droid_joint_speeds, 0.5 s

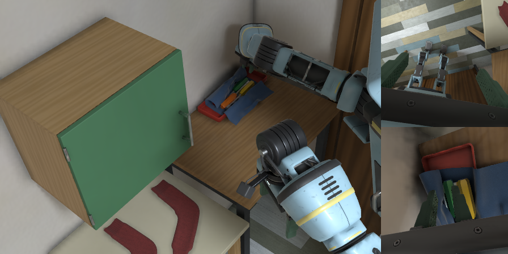R joints 114 57 116 58 70 43 41, 101 -900 94, -7 -37 -93, -47 83 -30, 24. L joints 118 1 -67 75 99 -116 79, 431 -31 413, -1 0 -100, 0 -100 0, 110. Torso joints 492. Base. Camera 747 513 1266, -19 -70 -69, -94 34 -8

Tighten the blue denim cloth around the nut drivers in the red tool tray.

[0.34, 0.08, -0.09, 0.00, 0.13, 0.23, -0.24, 0.78, 0.00, 0.00, 0.00, 0.00, 0.00, 0.00, 0.00, 0.00, 0.000, 0.000, 0.000, 0.000]
